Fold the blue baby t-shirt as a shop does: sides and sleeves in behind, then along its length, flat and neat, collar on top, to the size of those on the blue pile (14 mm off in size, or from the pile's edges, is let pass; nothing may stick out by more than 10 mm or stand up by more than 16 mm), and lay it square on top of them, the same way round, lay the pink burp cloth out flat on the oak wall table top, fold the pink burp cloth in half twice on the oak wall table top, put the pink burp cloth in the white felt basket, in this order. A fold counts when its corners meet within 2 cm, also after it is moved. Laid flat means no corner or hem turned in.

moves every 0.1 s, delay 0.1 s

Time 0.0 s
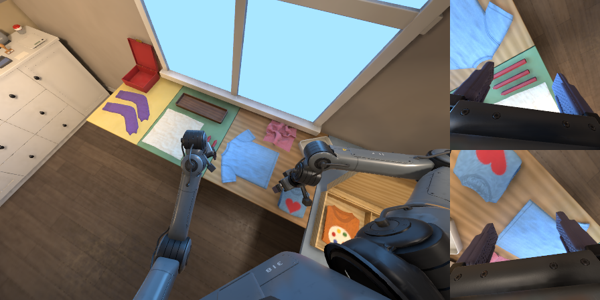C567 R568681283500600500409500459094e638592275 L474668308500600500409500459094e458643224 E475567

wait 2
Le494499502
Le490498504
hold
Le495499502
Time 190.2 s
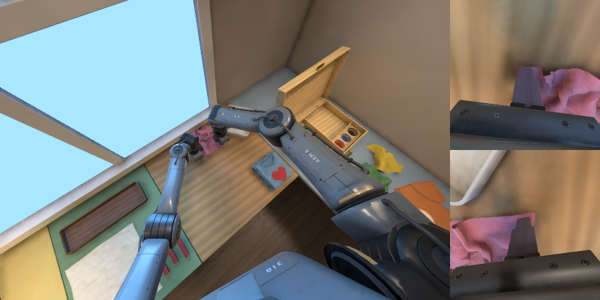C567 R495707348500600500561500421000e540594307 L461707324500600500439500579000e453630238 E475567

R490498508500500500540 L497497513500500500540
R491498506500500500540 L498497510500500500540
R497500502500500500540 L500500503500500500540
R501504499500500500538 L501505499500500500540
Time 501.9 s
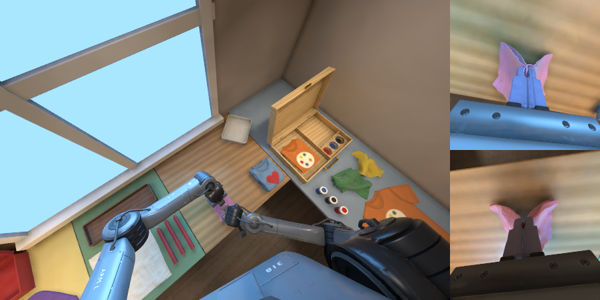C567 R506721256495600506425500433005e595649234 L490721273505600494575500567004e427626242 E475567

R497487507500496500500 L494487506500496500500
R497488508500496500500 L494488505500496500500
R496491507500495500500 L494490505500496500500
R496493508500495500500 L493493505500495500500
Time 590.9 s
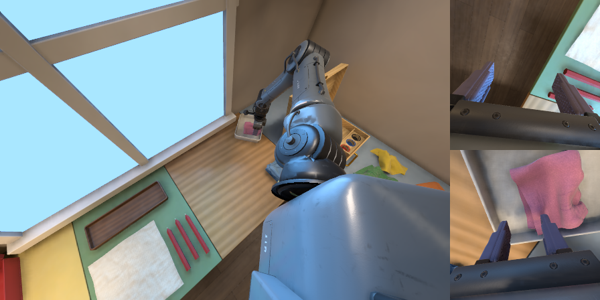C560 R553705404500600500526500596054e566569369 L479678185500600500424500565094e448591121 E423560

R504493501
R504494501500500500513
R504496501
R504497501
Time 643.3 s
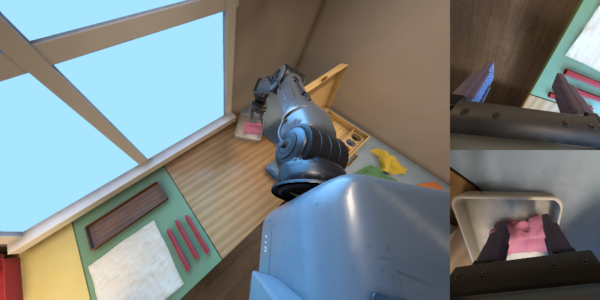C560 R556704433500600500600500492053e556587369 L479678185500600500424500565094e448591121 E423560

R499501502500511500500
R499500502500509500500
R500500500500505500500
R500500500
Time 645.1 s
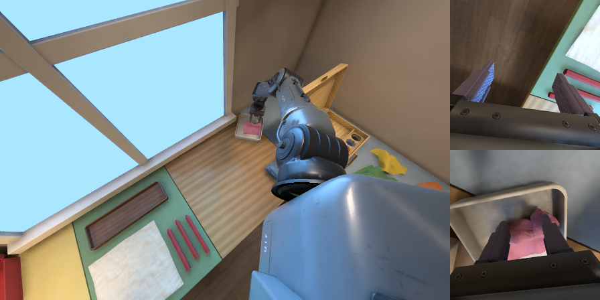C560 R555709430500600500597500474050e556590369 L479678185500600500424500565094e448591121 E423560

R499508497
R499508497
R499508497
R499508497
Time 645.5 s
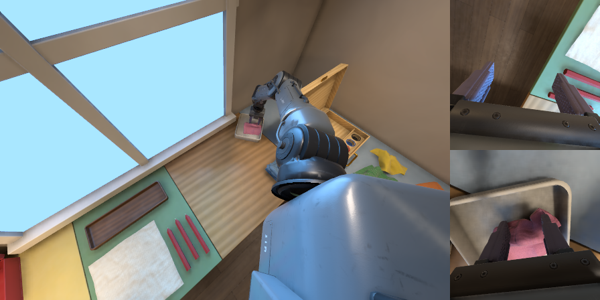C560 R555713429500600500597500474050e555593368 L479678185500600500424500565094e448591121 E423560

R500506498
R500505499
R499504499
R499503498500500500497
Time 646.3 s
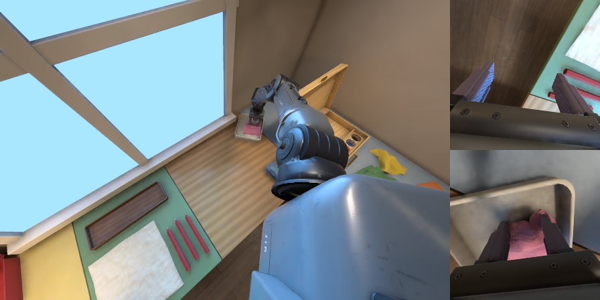C560 R555715428501600500596499474049e555595367 L479678185500600500424500565094e448591121 E423560

hold
R500502498500500500490
hold
hold
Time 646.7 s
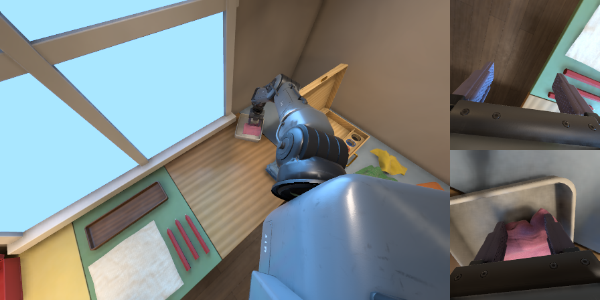C560 R554715428500600500596500474060e555595367 L479678185500600500424500565094e448591121 E423560

hold
hold
R498502499
hold
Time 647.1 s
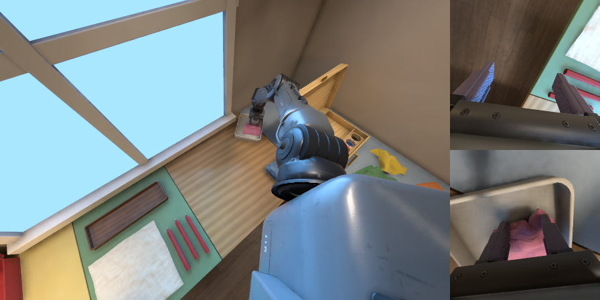C560 R555716428501600500596499474050e555595367 L479678185500600500424500565094e448591121 E423560

hold
hold
R499503499
hold
R498502499
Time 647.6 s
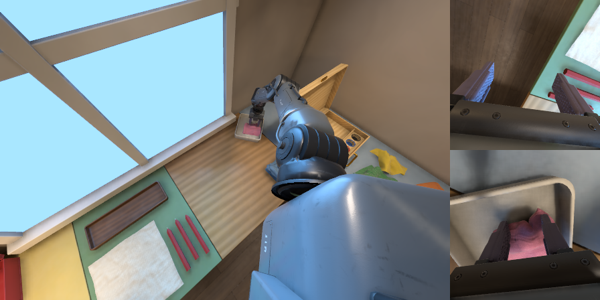C560 R555716428501600500596499474050e555595367 L479678185500600500424500565094e448591121 E423560

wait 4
R499502500
R499502501
R499502501
R499502502
R499502503
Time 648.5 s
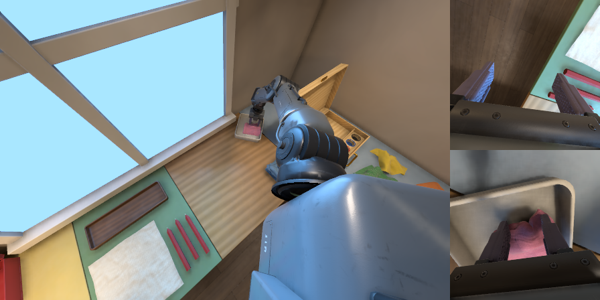C560 R555716428501600500596499473050e554596367 L479678185500600500424500565094e448591121 E423560

R499502502
R500502502
R500502503
R500502503
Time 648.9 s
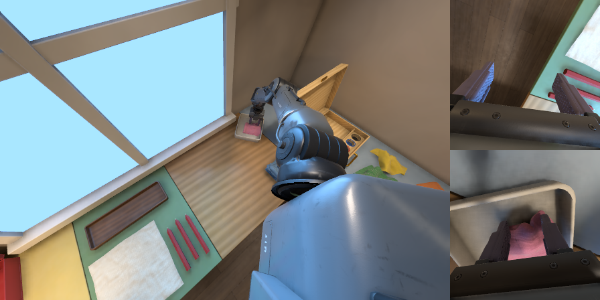C560 R555716429501600500596499473050e553598367 L479678185500600500424500565094e448591121 E423560

R500501503
R500502503
R500502503
R500501503
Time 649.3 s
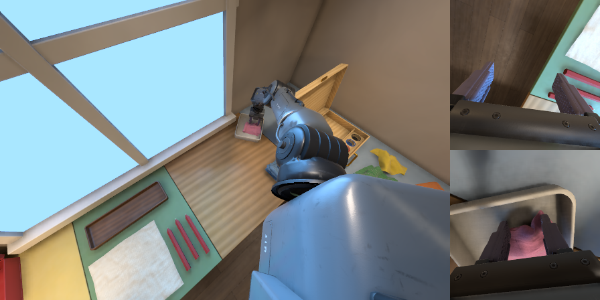C560 R555716431500600500596500474050e552600366 L479678185500600500424500565094e448591121 E423560

R500502503
hold
hold
hold
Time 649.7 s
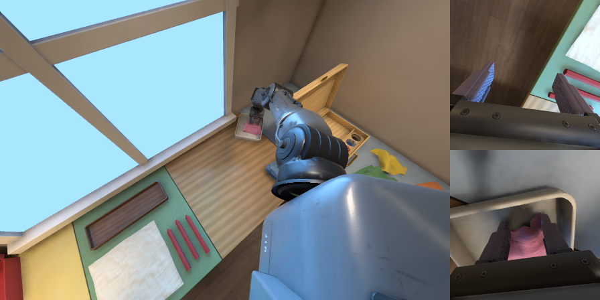C560 R555716431501600500596499474050e551602365 L479678185500600500424500565094e448591121 E423560

hold
R500499501
R499496501
R499494500
R500493500
R501492500
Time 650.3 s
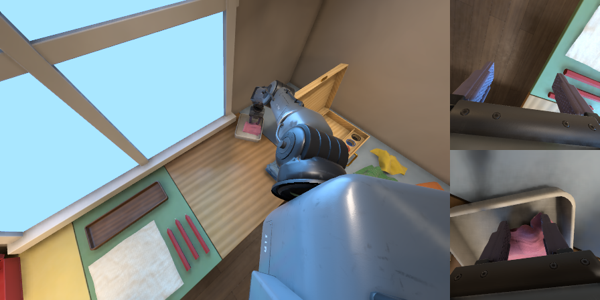C560 R555715431500600500596500474050e552599366 L479678185500600500424500565094e448591121 E423560

R500492499
R500491499500498500500
R500490498500495500503
R500488497500493500500
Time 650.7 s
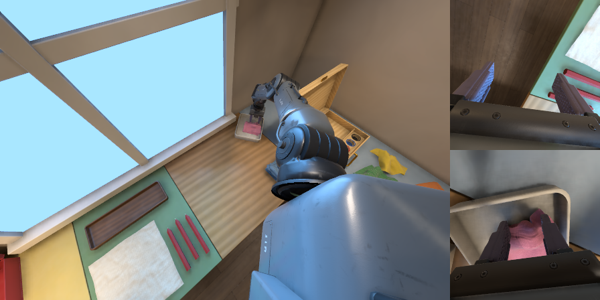C560 R555711431500600500597500476050e555591368 L479678185500600500424500565094e448591121 E423560

R500487497500492500505
R499487496499491500500
R499488495499490500500
R499491495500490500500
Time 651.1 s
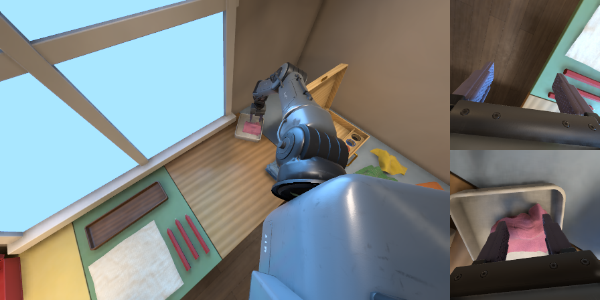C560 R555705429500600500599500489055e558583370 L479678185500600500424500565094e448591121 E423560

R500494495500490500503
R500496494500488500500
R499497494500485500500
R499498494500484500500
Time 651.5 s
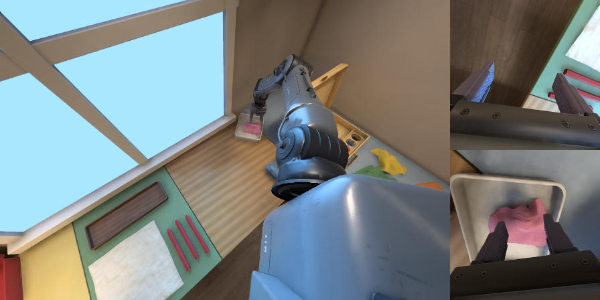C560 R555703427500600500600500504058e559579370 L479678185500600500424500565094e448591121 E423560

R499498494500484500500
R500498494499484500500
R499498494499484500504
R499499493500484500500
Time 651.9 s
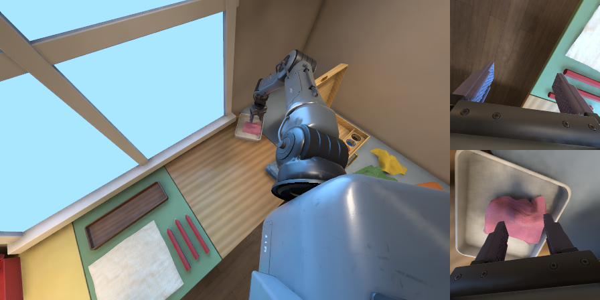C560 R555702424500600500595500531058e561575370 L479678185500600500424500565094e448591121 E423560

R499499493500484500505
R499499493500484500500
R499499493500484501500
R499499493500484500500
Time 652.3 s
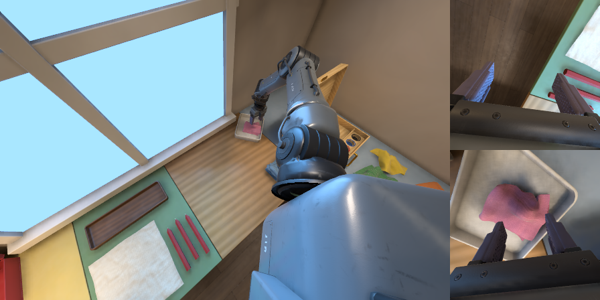C560 R554701421500600500584500554063e562572370 L479678185500600500424500565094e448591121 E423560

R499499493500485500503
R499499492500485500500
R500499492500485500500
R499499492499486500500
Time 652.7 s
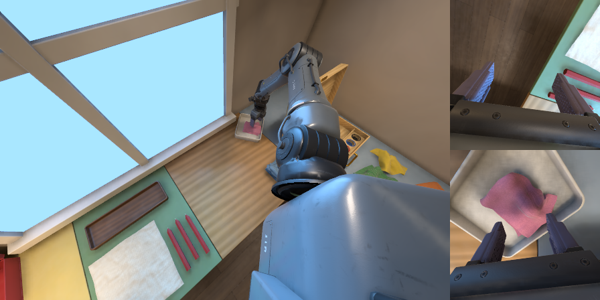C560 R554701418500600501571500571066e562570370 L479678185500600500424500565094e448591121 E423560

R499499493500486500500
R499500493500487500500
R499500493500487500503
R499500493500488500500
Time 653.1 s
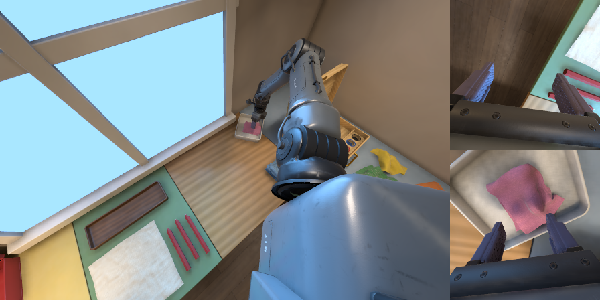C560 R553700415500600500554500584066e563568370 L479678185500600500424500565094e448591121 E423560

R499500493500488500500
R499500494500489500500
R499499494500490500504
R499500494500490500500
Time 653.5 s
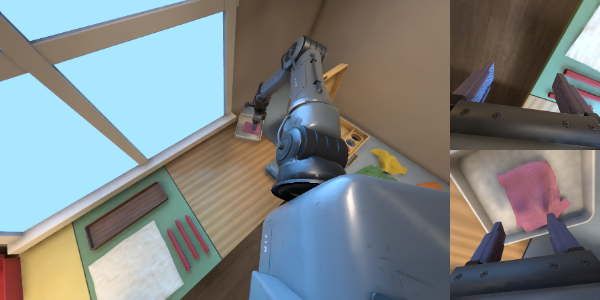C560 R553700412500600500536500593070e563566370 L479678185500600500424500565094e448591121 E423560

R500500494500491500500
R500500496499495500500
hold
R500500501500500500500
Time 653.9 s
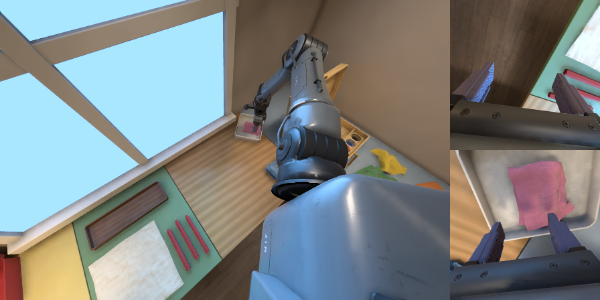C560 R553700410500600500526500597070e563565370 L479678185500600500424500565094e448591121 E423560

hold
R500500500
R501501497501496499500
R501501495501492499500
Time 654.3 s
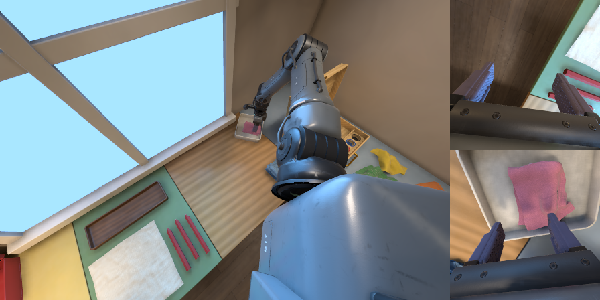C560 R553700409501600501524499597070e563565370 L479678185500600500424500565094e448591121 E423560

R502501494501491498500
R503501494502490498500
R503501493502488498500
R503502492501488498500
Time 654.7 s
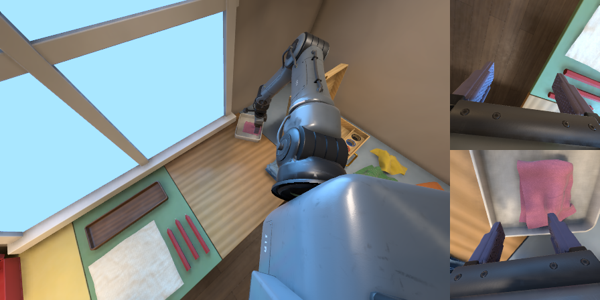C560 R554701407503600503508496600070e563564370 L479678185500600500424500565094e448591121 E423560

R502502492501487498500
R502502492502486497500
R503502491502486497500
R503502491502486497500
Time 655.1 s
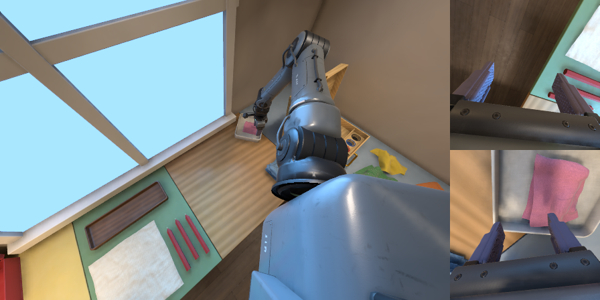C560 R555702403506600507487494599070e563563370 L479678185500600500424500565094e448591121 E423560

R503502491502485497500
R503501490502485498500
R504501491502485498500
R504502491502485497500
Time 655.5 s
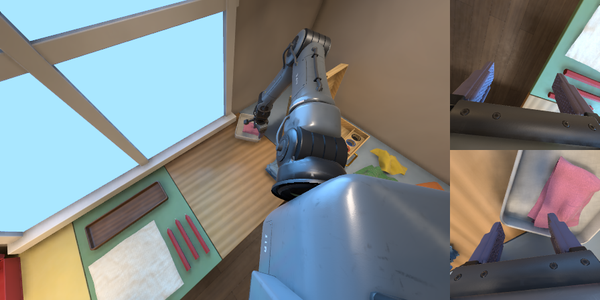C560 R557702399508599512464492593070e563561370 L479678185500600500424500565094e448591121 E423560

R503502491502485497500
R503502490502485497500
R503502491502485497500
R502502491502486497500
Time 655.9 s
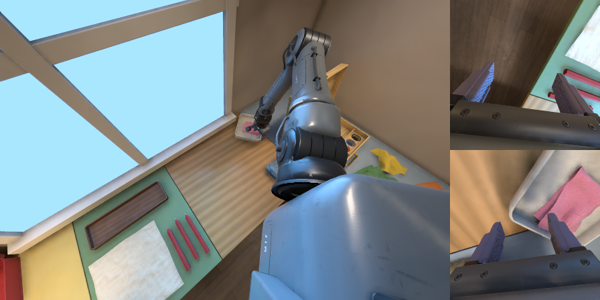C560 R558703395509598517443491582070e562561370 L479678185500600500424500565094e448591121 E423560

R502502491502486497500
R503502491502486498500
R503502492502487498500
R502501493502488498500
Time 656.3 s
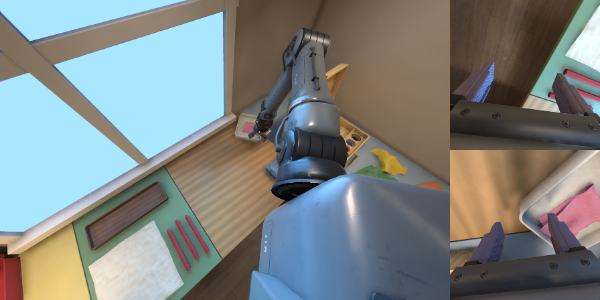C560 R559704391509597521428491569070e562561370 L479678185500600500424500565094e448591121 E423560

R501501493502488498500
R502501493501489498500
R502502494501490498500
R502501495501492498500
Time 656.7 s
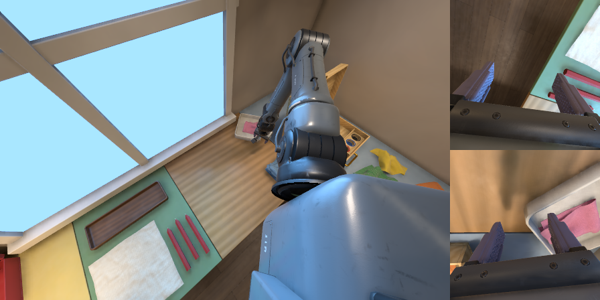C560 R560704388508596525417492555070e562561370 L479678185500600500424500565094e448591121 E423560

R501500497501495499500
R500500499
hold
hold
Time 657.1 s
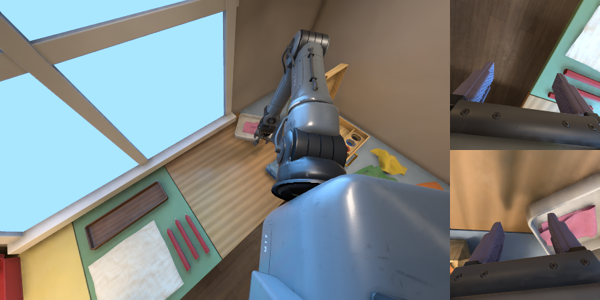C560 R560705387507596527414493550070e562562370 L479678185500600500424500565094e448591121 E423560

hold
L500502500
R500499501e504499499 L500505500e500506500
Re504499498 L500509500e500510500
Re501499498 L501512500e499512500
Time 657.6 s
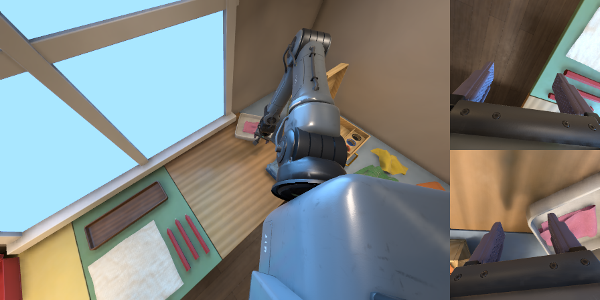C560 R560704387507596527414493550070e563561370 L479680185500600500424500565094e448593121 E423560

Re500499498 L500514500e499514500
Re500499497 L500517500e500517500
R500499500e500499496 L500518500e500519500
Re500500495 L500519500e500520500
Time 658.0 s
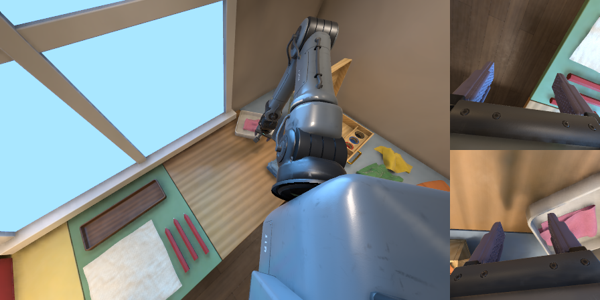C559 R557695389507596527414493550070e560552370 L477679186500600500424500565094e445592123 E423560

Re500500495 L500519500e500519500
Re500500495 L500519500e500518500
Re500501495 L500518500e500517500
R500501500e500501495 L500515500e500516500
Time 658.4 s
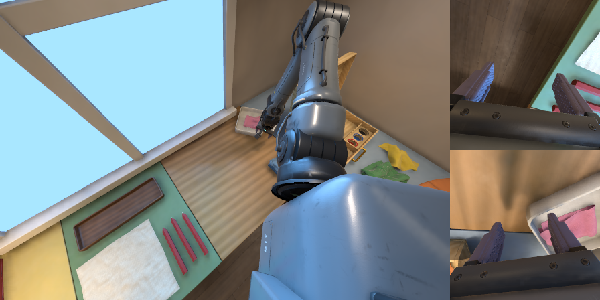C560 R558688387507596527413493549070e561545367 L479679185500600500423500564094e448591121 E423560

Re500501496 L500512500e500513500
Re500501497 L500509500e500509500
L500506500e500505500
Le500503500
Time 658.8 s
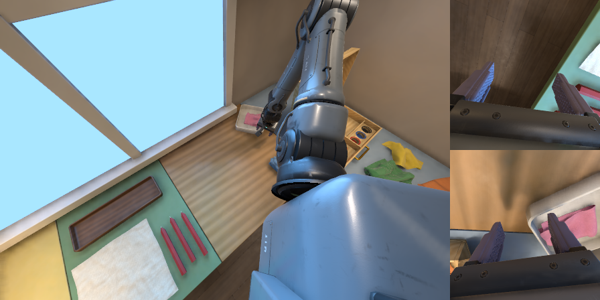C561 R559683383508596527414493551070e561540361 L476679182500600500424500566094e445592119 E423560

hold
hold
R500500501500501500500
R500499504499503501500
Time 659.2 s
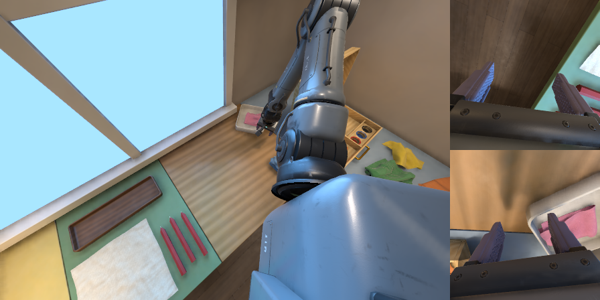C560 R559681387507596527414493550070e562538364 L479677185500600500424500565094e448590121 E423560

R499497507498506502500
R499496509498508502500
R498496510497509502497
R498496511497510502500
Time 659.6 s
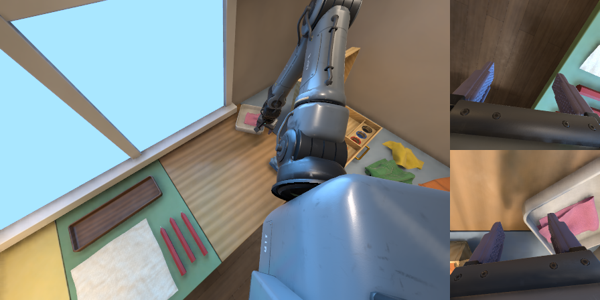C560 R559679391507597523420492560070e562537364 L479677185500600500424500565094e448590121 E423560

R498496512497510503500
R498496512497510503500
R498496512497511503500
R497496514497512503497
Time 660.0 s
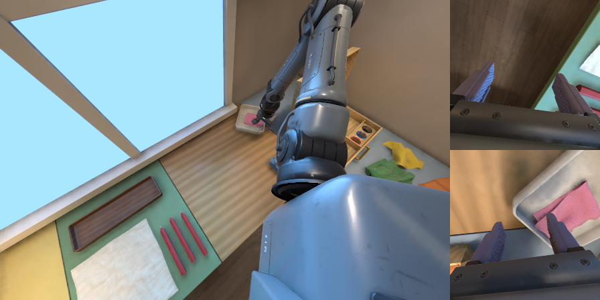C560 R558678395506598518430492571067e563537363 L479677185500600500424500565094e448590121 E423560

R497497515496512503496
R498497515496512503500
R498498515496513503500
R497498515496513503500
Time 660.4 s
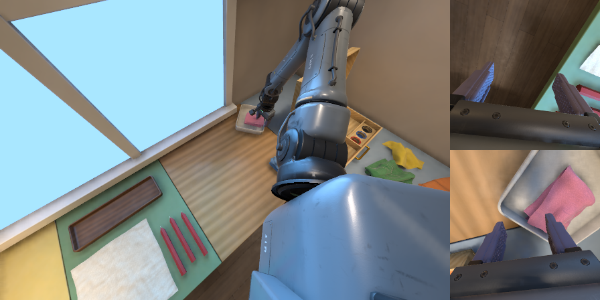C560 R557676402504599511445493583063e564538364 L479677185500600500424500565094e448590121 E423560

R497499516497513503497
R497499516497513503500
R498500516496513502500
R498500517496513501500
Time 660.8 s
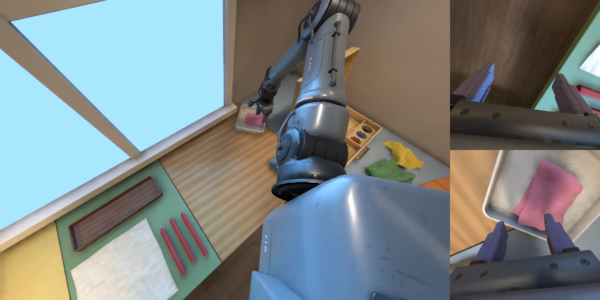C560 R555676409502600505463496593060e565541365 L479677185500600500424500565094e448590121 E423560

R497501517496513501500
R498501516495513500500
R498502516495513500500
R497502516496513500500
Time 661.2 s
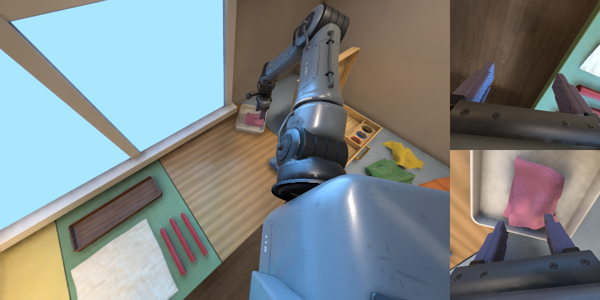C560 R555676416501600497483503598060e564547367 L479677185500600500424500565094e448590121 E423560

R498503516496512500497
R498503516496512500500
R498503516497512500500
R497503515497511500500
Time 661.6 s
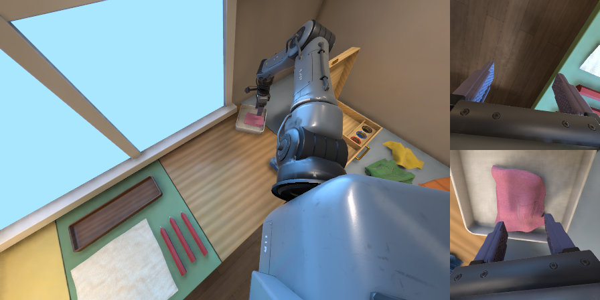C560 R553677424499599490504510599057e561559369 L479677185500600500424500565094e448590121 E423560

R498503513497510500500
R498503510498507500500
R499502507498505500500
R503502508499504500500e495526499
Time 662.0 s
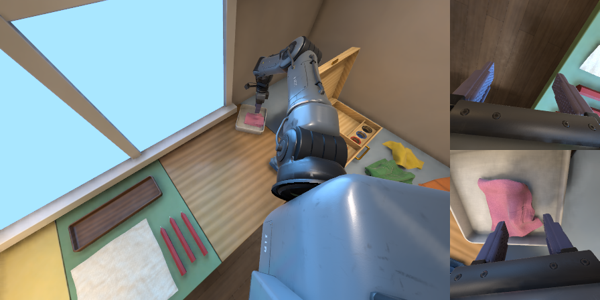C560 R553678429497599486516514598057e559569371 L479677185500600500424500565094e448590121 E423560

R504503508500504500500e491533501
R500505502498504500500e482535498
R501509496496505500500e477531498
R500507501497506500500e474527498
